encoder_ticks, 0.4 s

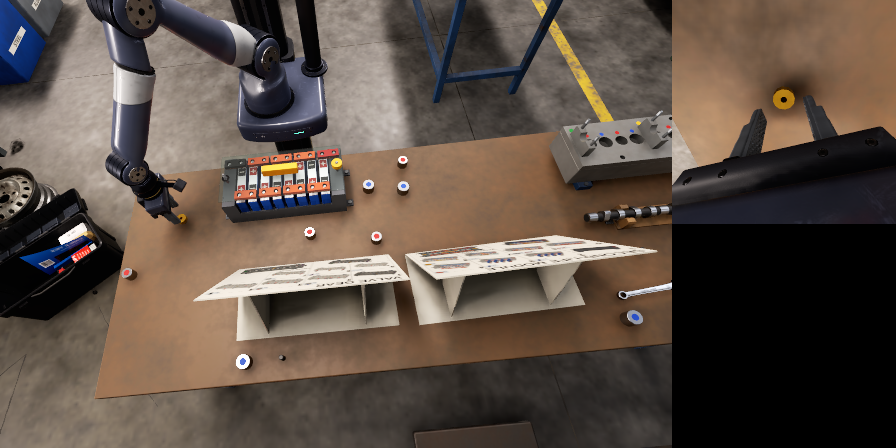R joints 40 48 89 0 42 -144, 409 -294 906, 0 0 -100, 97 24 0, 48. Torso joints 578. Base. Camera 925 194 1756, -44 -2 -90, 8 99 -7
2504,2597,3064,2050,2531,408,48,578,0,0,2048

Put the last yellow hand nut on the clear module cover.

2502,2651,3065,2049,2472,410,48,578,0,0,2048
